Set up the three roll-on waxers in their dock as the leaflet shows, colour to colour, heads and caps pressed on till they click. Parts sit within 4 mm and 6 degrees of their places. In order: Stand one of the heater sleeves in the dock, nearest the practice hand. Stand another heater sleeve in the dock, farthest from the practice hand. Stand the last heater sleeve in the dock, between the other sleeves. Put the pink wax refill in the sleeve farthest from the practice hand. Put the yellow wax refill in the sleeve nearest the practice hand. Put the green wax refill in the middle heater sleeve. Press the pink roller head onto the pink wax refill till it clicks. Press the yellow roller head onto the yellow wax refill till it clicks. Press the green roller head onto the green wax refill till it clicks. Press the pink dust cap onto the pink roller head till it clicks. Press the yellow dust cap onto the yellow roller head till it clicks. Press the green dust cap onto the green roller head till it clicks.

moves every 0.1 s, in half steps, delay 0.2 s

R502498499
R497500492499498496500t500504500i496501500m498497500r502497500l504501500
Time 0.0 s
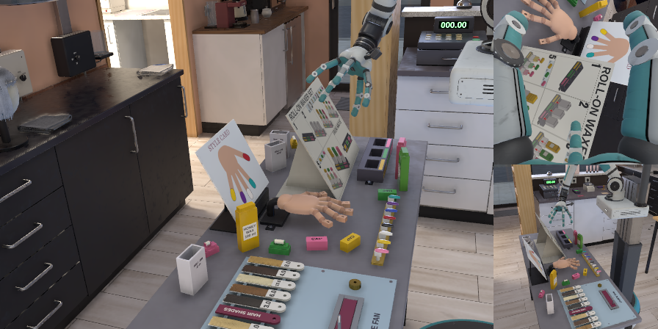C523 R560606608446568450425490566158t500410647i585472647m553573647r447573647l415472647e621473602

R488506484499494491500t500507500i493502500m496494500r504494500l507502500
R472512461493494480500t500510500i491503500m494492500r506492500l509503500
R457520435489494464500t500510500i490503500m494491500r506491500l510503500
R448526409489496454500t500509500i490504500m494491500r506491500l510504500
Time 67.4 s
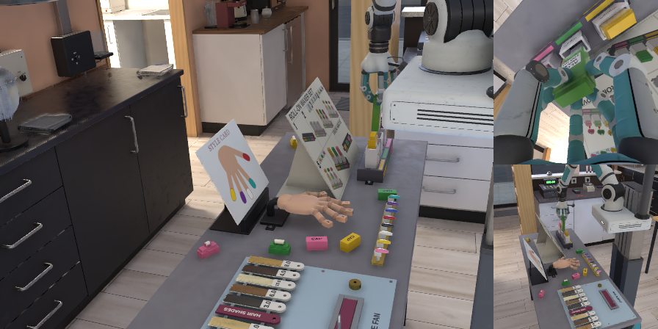C523 R598624651500600500406500535019t500479646i531490646m509513646r491514645l469490646e603481588

R502514499497500495500r504484491
R500518497497500495500
R500518497
R500520497m495483490l522505490
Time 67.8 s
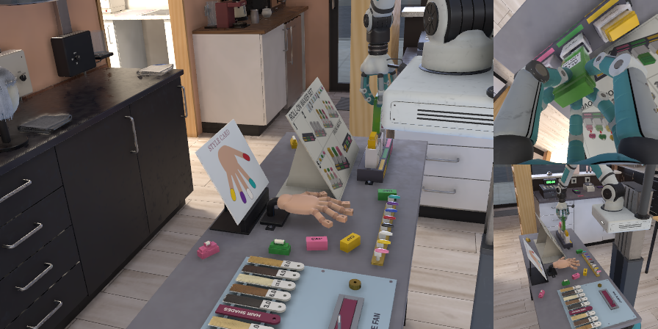C523 R598627651503600498406503535019t500479646i531490646m509513645r491513645l469490646e602483590

R500524497
R500532497
R500542497r503484492
R500550497
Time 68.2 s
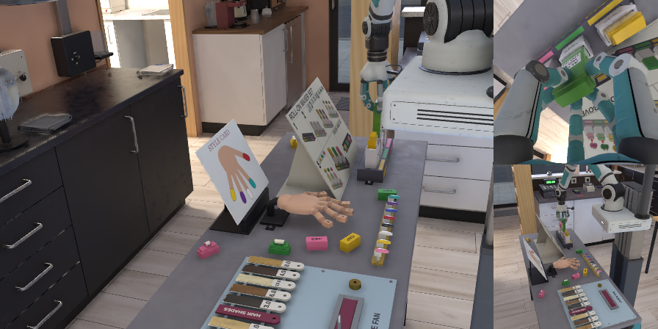C523 R598633651503600498406504535019t500479646i531490646m509513645r491513645l469490646e602487594

R500554497
R500552497
R500548497m496483491r503484492
R500536497
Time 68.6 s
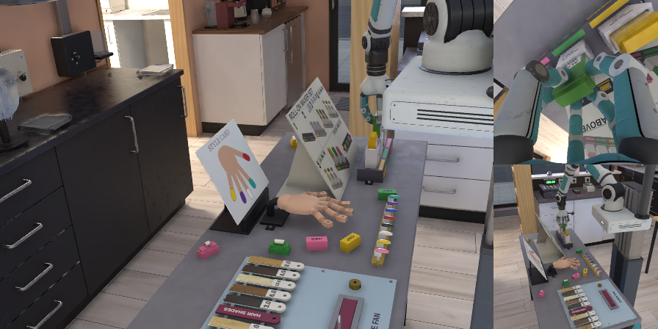C523 R598645651503600498406504535019t500479646i531490646m509513645r491513645l469490646e601495600

R500524497
R500510497
R500502497m497483491r502484493
hold
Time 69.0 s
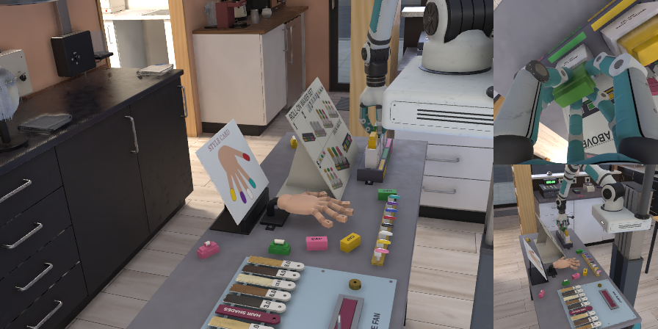C523 R598650651503600498406504535019t500479646i531490646m509513646r491513645l469490646e601499602

hold
Rt500495498i504499499m502503500r498503500l496499499
hold
Rt500495499m502504500
Rt500494499i505499499m502503500r497503500l495499499
Rt500491502i506498501m502503500r497503500l494498501
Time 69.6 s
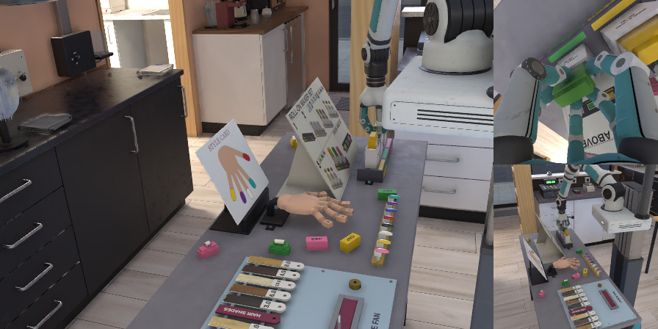C523 R598651651503600498406504535025t500475644i534489645m510515645r490515645l466489645e601500602

R500498497i508497502m503503500r497503500l492497502
Ri508497502m503503500r497503500l492497502
Rm503503500r497504500
Ri503499500m503504500r497504500
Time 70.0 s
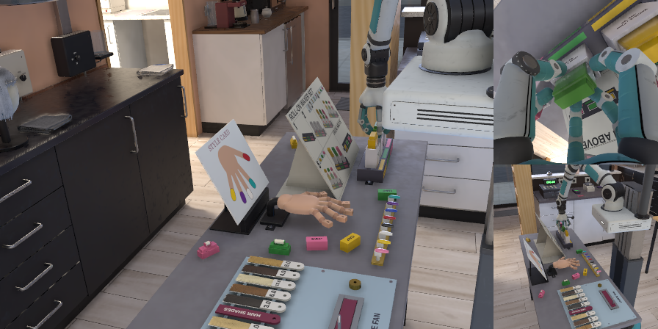C523 R598651651503600498406504535036t500466646i540487646m513518645r487518645l459487646e601500603

Rm503505501r497505501
Rm504505501r496506501
Rm504505501r496506501
R500496497m504505501
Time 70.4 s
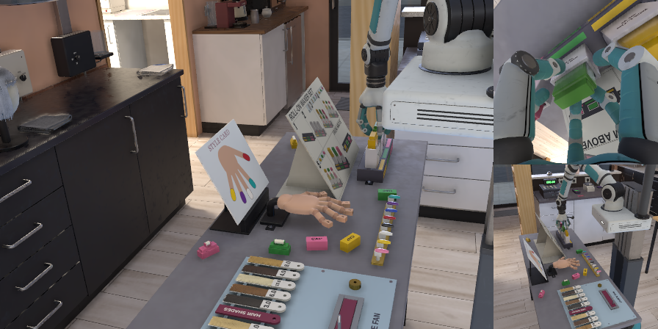C523 R598651651503600498406504535044t500466646i544485647m516523646r483523645l456485646e601500603

R500480497
R500464497m501502500
R499454496
R497448492
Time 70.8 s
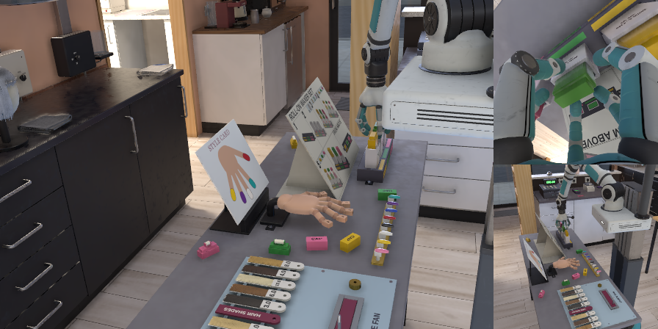C523 R598648652503600498406504535052t500466646i545485647m520528647r480528646l455485646e601497601

R483446480503500500500
R465448464506500501500
R445444446511500505500
R430438432515500507500
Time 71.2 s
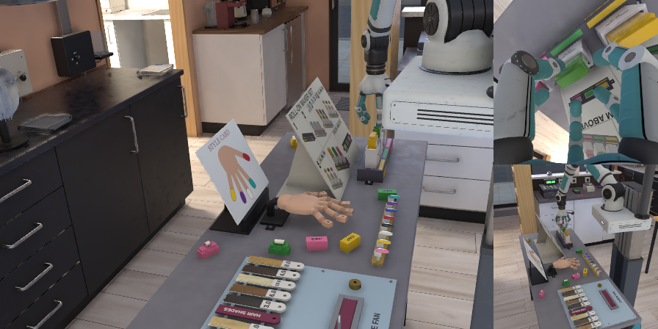C523 R595638649503600500406503535053t500466646i545485647m520528646r480528646l455485646e599487594

R423438422519500509500
R421442419521502512500
R421446416520510515500
R420452414517518517500
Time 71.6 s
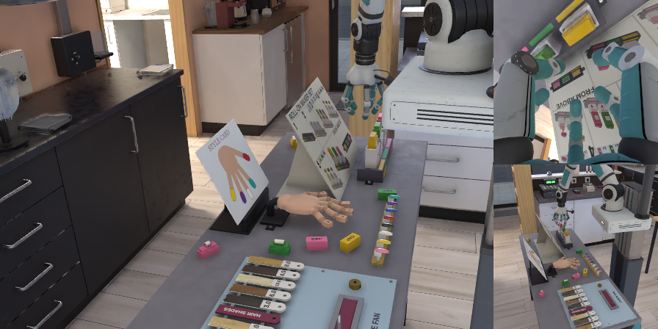C523 R579625634498599512407493535053t500466646i545485647m520528646r480528646l455485646e594472576

R417460414511524519500
R415466413502530520500
R413474412494532519500
R414484409487532516500
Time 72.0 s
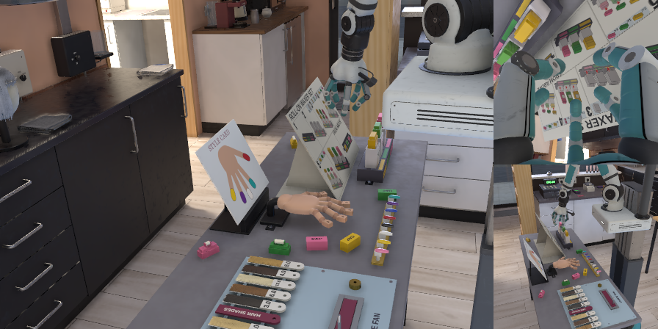C523 R561615616488596524415477547053t500466646i545485647m520528646r480528646l455485646e590463558

R413494407485532513500
R413502407484528512500
R414510406484522509500
R416518405486516508500
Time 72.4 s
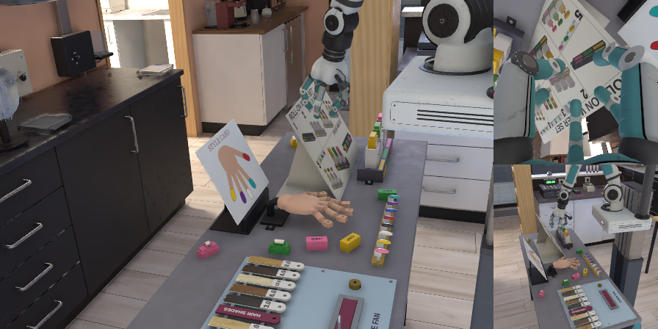C523 R543612597483596520431473568053t500466646i545485647m520528646r480528646l455485646e585462549

R418526404487508506500
R421530404490502507500
R422534406491498504500
R422538406490498502500
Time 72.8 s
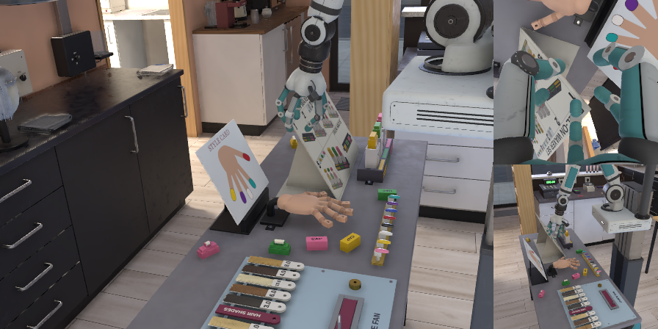C523 R525616576480597513440477576053t500466646i545485647m520528646r480528646l455485646e574464545

R422540406490498500500
R422542406489498495500
R420542407490500492500
R421542409491500491500
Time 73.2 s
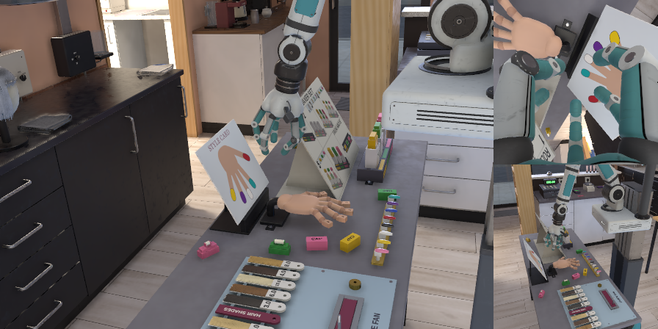C523 R508624556479598507439482577053t500466646i545485647m520528646r480528646l455485646e559472539

R421542412493498490500
R420544414494498487500
R419548420495500486500
R419556430496500488500
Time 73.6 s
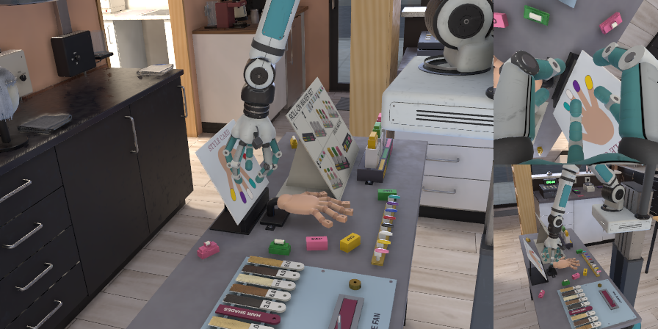C523 R490634536487599502438490578053t500466646i545485647m520528646r480528646l455485646e544483530

R424568451498500490500
R433578474499500491500
R447584505500500493500
R462584529
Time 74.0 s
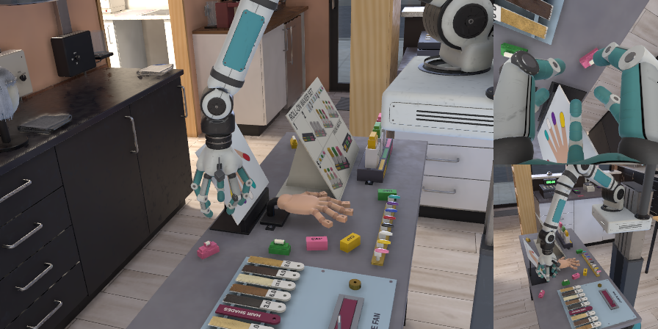C523 R473648523497600500437498578053t500466646i545485647m520528646r480528646l455485646e530503524

R479568537500500500500
R490544531
R497520517
hold
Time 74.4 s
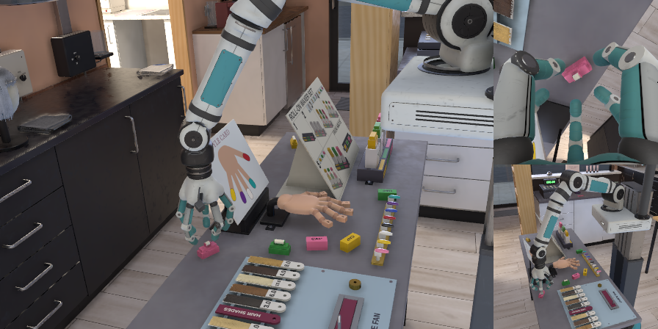C523 R466665528501600500437500578053t500466646i545485647m520528646r480528646l455485646e524518527

R504498502500500500500
hold
R501498502
hold
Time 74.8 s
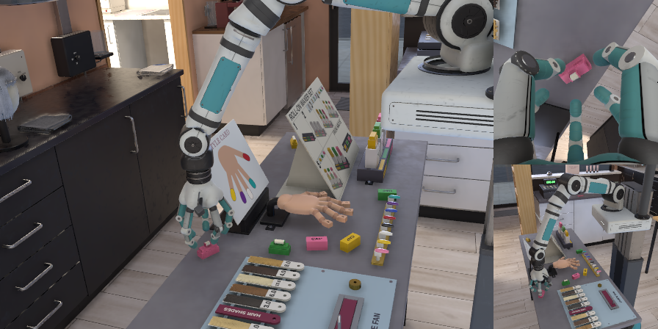C523 R465666529500600500437500578053t500466646i545485647m520528646r480528646l455485646e523519528

R503500500t500501500i498501500m499499500r500499500l501501500
R504514502t500504500i495502500m497496500r502497500l504502500
R503530505498502501500
R503540505t500504500i495502500m497496500r503497500l504501500
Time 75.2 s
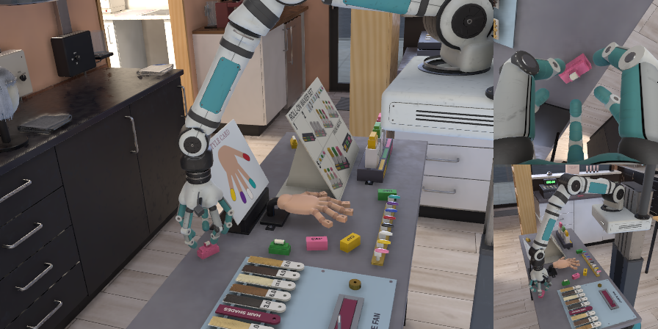C523 R465667529500600500437500578052t500466646i544486647m520528646r480528646l456486646e523521528

R502540503t500504500i495502500m497496500r503497500l504501500
R503530500t500504500i495501500m497496500r503497500l504501500
R503518500t500504500i495501500m497496500r502496500l504501500
Rt500504500i495501500m497496500r502496500l504501500
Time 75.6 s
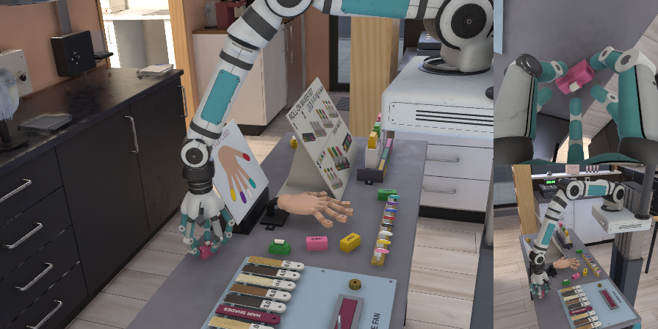C523 R465676530500600500438501578042t500471646i538488647m516523647r483524646l460487646e521528529

Rt500504500i495502500m497496500r502496500l504501500
Rt500504500i495502500m497496500r503496500l504501500
Rt500504500i495502500m497496500l504501500
Rt500504500i498501500m497496500r503496500l501500500
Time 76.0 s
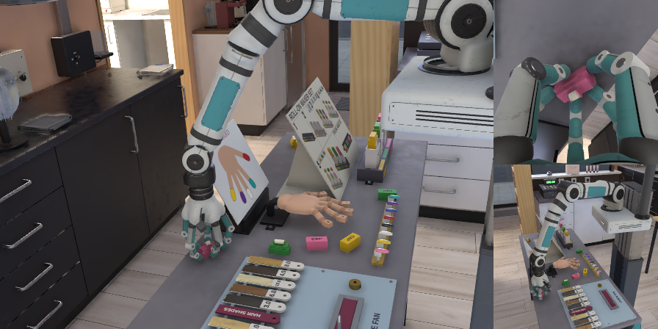C523 R465677530500600500438500578031t500476646i532489647m513519647r485520646l465488646e521529529

Rt500504500i500500499m500499500r503496500l499500500
Rt500499500
Rt500504498i493502497m496494496r503496497l506502498
Rt500512493i480506492m488483489r510486490l519506493
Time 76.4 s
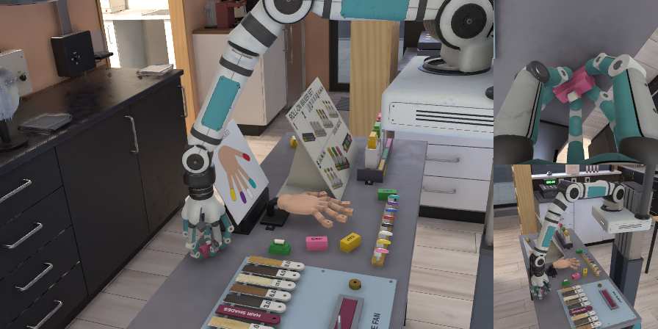C523 R465677530500600500438500578025t500479647i532490647m512517647r488517647l465489647e521529529

Rt500521488i470510485m482475481r516478482l529509486
Rt500523486i468510482m482474479r517476480l532510483
R502498503i470509483m484475480r515478482
Rm486475480
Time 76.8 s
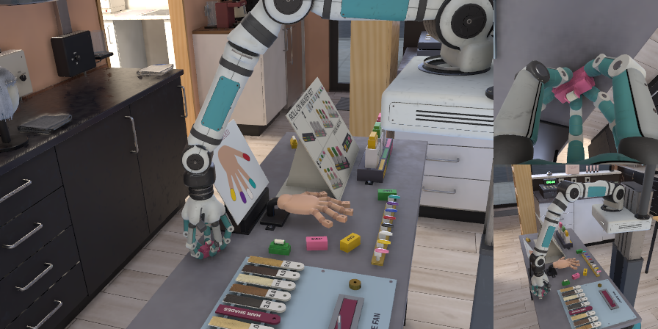C523 R465677530500600500438500578019t500480646i529491646m508514645r491514645l467489646e521529529

hold
Ri470508483m486475481r513478483
hold
R503490498501502502500
R502474496
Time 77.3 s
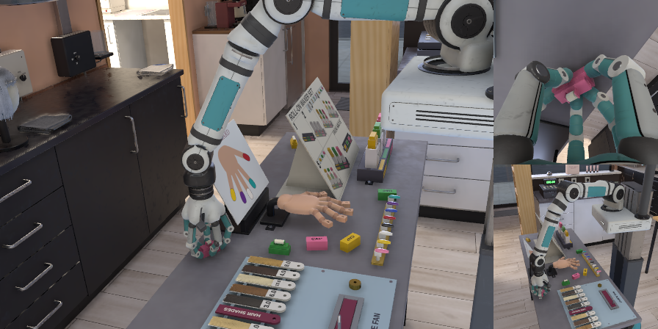C523 R465677530500600500438500578019t500480646i528491645m508514645r491514645l467490646e521529529

R510452486i470507483m487474481l532509483
R521430471
R541416468
R563414482t500523486m488474481r512477483
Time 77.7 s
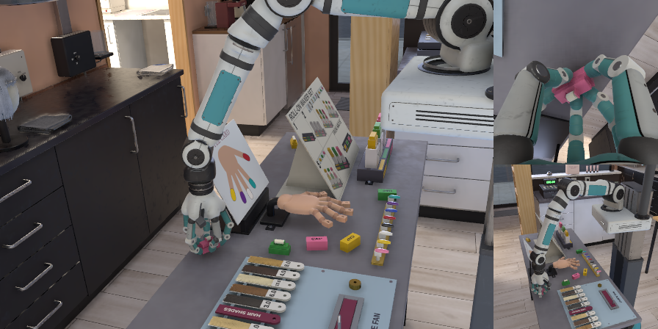C523 R466670527499600500439499579019t500480646i528491645m508514645r491514645l467490646e523519526

R582422509
R595432538
R600442562
R601450574r511477483l533508482
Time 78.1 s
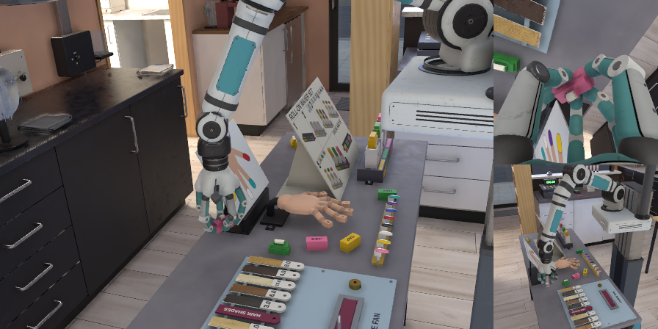C523 R481653526499600500439499579019t500480646i528491645m508514645r491514645l467490646e533498527

R597456579500502500500
R597460583502500503500
R595464587503500505500i469507483m489475482r510477484
R595468590505500507500
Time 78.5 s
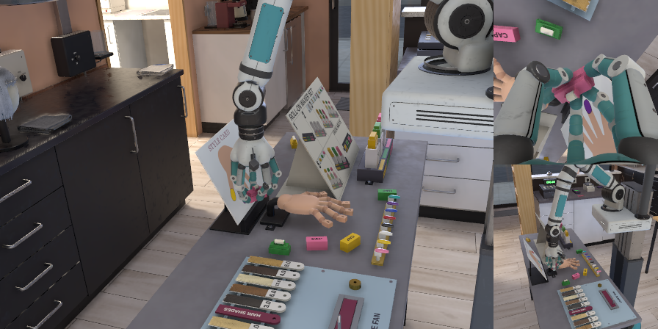C523 R502642542498600500439499579019t500480646i528491645m508514645r491514645l467489646e544484538

R593470591506500508500
R592472592506500505500
R591474595507500503500
R589476596507500503500m490475483
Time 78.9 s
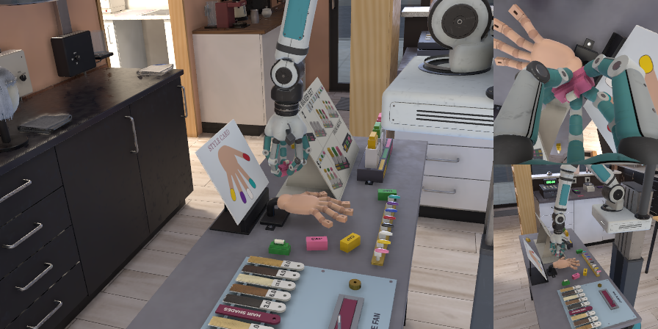C523 R522636561492600503439493579019t500480646i528491646m508514645r491514645l467489646e558475549

R589478599506498501500
R589480602506492498500t500523485r509478485
R587482603507484495500
R589484602507476493500
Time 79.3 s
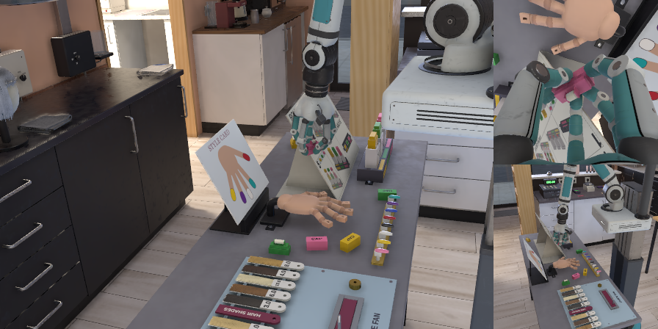C523 R541631582491599507438489578019t500480646i528491646m509514645r491514645l467489646e572471560

R588486604506468491500
R586488606506464491500m491475483l533509481
R585490607506464491500
R583492608504464492500
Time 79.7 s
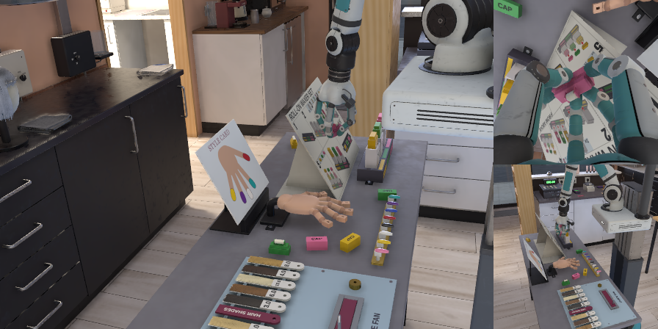C523 R560628604493599510424489563019t500480646i528491646m509514645r491514645l467489646e584470568

R581496609504466492500t500524485m491475484r508478486
R581500609503470490500
R580504610500478493500
R577508612497490495500
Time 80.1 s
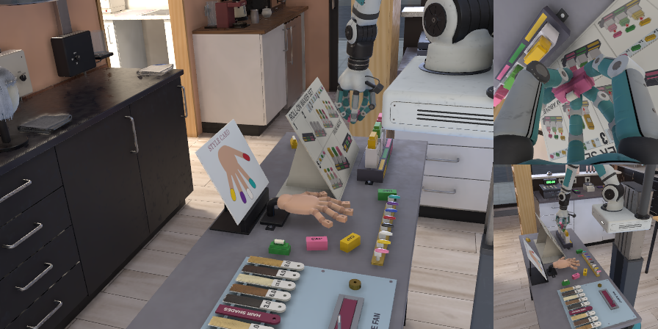C523 R577626626496599511409492542019t500480646i529491646m509514646r491514645l467489646e594473578

R574512612494498495500
R573514610491500494500
R566520608490500497500
R560526602492500499500i468507482m492475484r507478486l534508481
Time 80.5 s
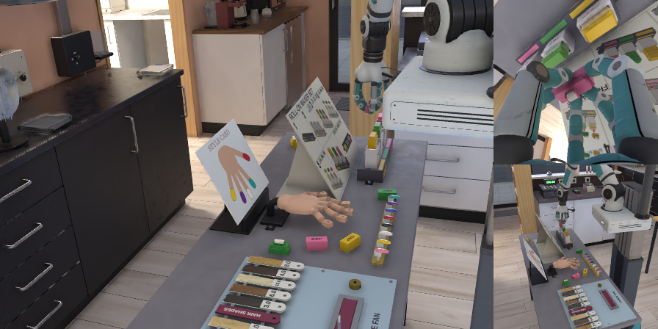C523 R594629650499600506406497535019t500480646i529491646m509514646r491514645l467490646e602484591

R545530585494500499500
R528528561
R511520534
R502508510
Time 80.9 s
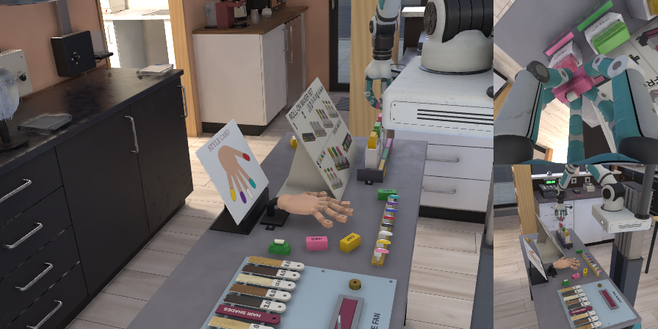C523 R606635671499600500406500535019t500480646i529491646m509514646r490514645l467489646e607499602

hold
Rr506478487l533507482
hold
hold
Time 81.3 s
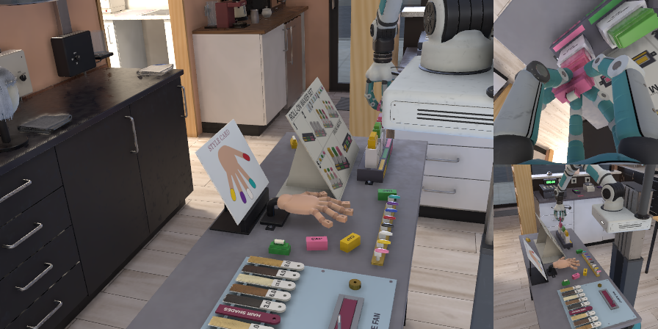C523 R606637674500600500406500535019t500480646i529491646m509514646r490514645l467489646e607501603

Rm493475485
R499496496
hold
hold
hold
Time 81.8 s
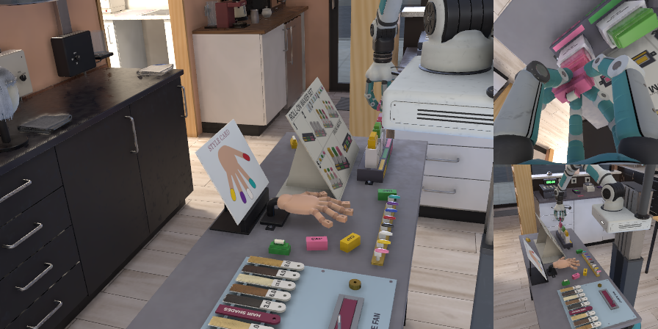C523 R606637674500600500406500535019t500480646i529491646m509514646r490514645l467489646e607500603

R498506494500498500500t500524484i468506482m494475485r505479487l534507481
R498516490
R499520491502498499500
R501522494
R499522496
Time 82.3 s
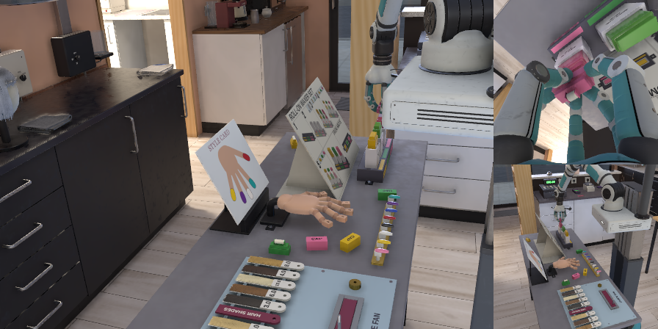C523 R606640673500600501406500534019t500480646i529491646m509514646r490514645l467489646e607501604

R500522497
R500522497
R500526497i468506483m494476485r504479488
R500532497t500522487i469510482m482475478r516478481l531510484
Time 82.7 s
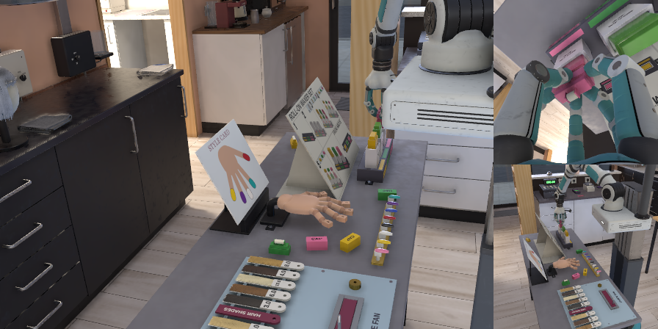C523 R606644673500600501406500534019t500480646i529490646m509513646r490513645l467489645e607504605

R500540497
R500532497
R500530497
R500518497
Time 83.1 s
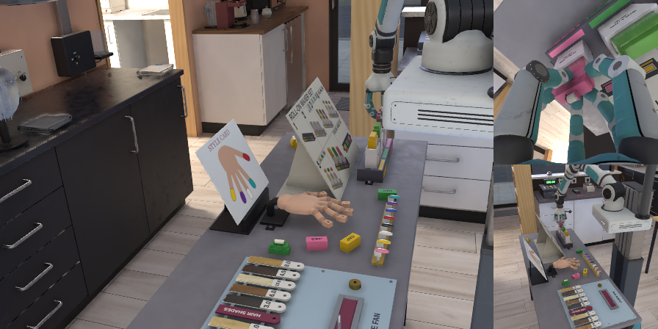C523 R606645673501600501406500534018t500481645i528492645m507514645r492514644l467490645e607506606

R500504497
R499504498498500501500
R499504498
hold
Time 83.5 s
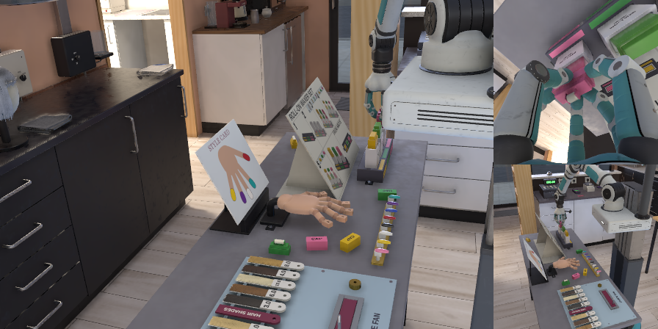C523 R606645673501600500406501534018t500481645i528492645m507514645r492514644l467490645e607505606

R500504497
Rt500505496i488503495m495490493r504493494l511503496
Rt500492498i505498499m503505500r497505500l494498500
Rl495498499
Rt500492498i505499499m503505500r496505500l495499499
Rt500489500i506499499m504505499r496505499l493498499
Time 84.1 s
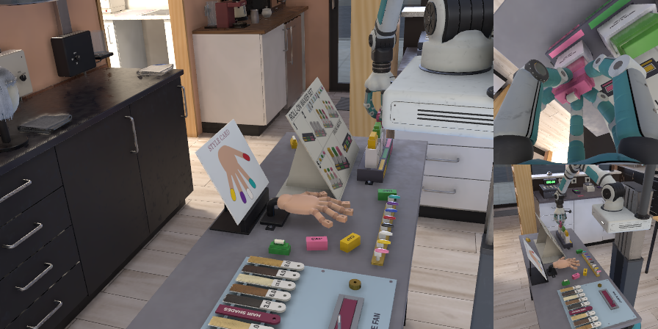C523 R606645673501600500406501534023t500477644i530491645m508516645r491516644l465489645e607505606

Rt500493502i509497501m505504499r496504499l492497501
Rt500495503i511496502m506504500r494506501
Rt500499503m507507502r493508503l497498502
Rm507507502
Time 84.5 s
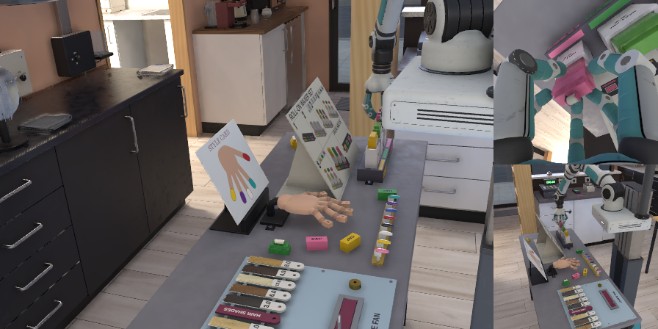C523 R606646673500600500406500534039t500466644i538489644m513521644r486521643l457487645e607505606

Rt500500501i502499501m505505502r496504502
hold
hold
R500480497
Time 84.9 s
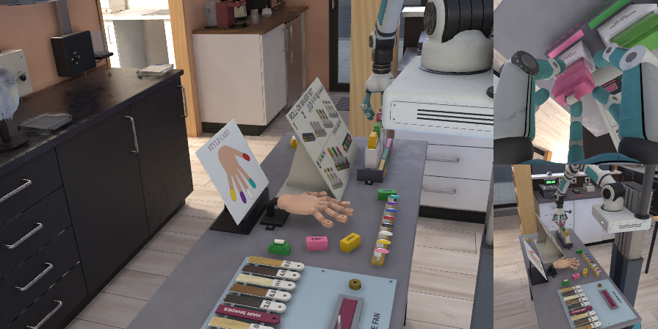C523 R606646673500600500406500534052t500466647i545486646m520528646r480528646l455485646e607505606

R500460497
R500448497
R497448495
R478452493504500499500
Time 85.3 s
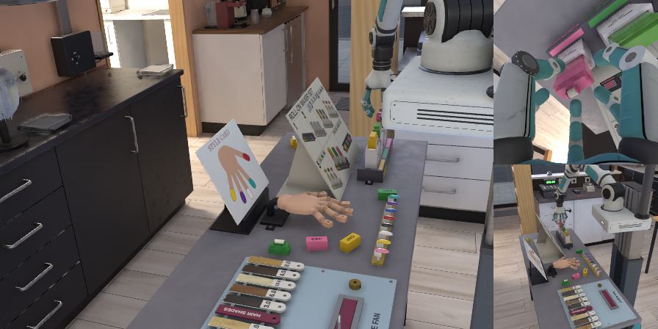C523 R606640673500600501406500534053t500466647i545486646m520528646r480528646l455485646e607501603

R453454489510500500500
R423450481525500504500
R403442473539500507500
R392436468547500511500
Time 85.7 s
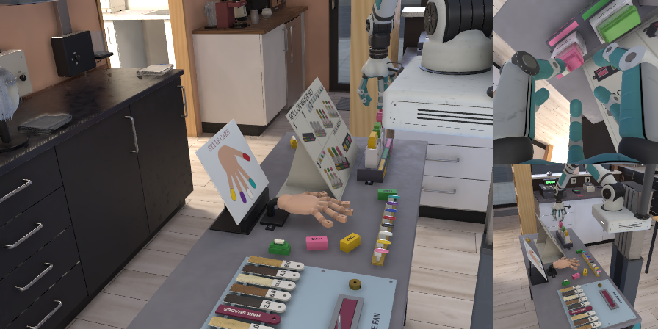C523 R599630672500600507406498534053t500466647i545486646m520528646r480528646l455485646e602490596

R389436468548498515500
R390438472535494515500
R390438475521490512500
R388438476512488511500
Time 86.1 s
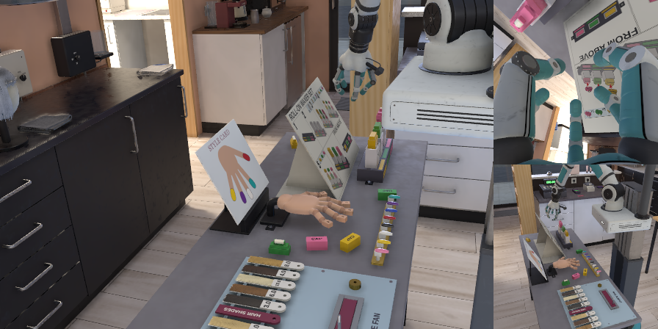C523 R575616666491592539407479529053t500466647i545486646m520528646r480528646l455485646e594476581

R386440473507486510500
R382452468503484508500
R380470465501482504500
R380500462501482504500
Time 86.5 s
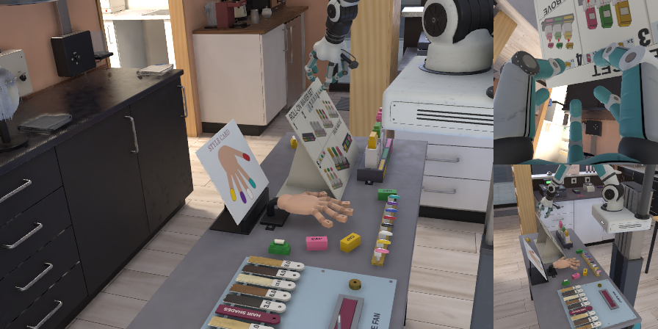C523 R550603662481587545406470518053t500466647i545486646m520528646r480528646l455485646e588471572

R382528458498482504500
R387550457487482495500
R391558459474482484500
R399560464464484476500
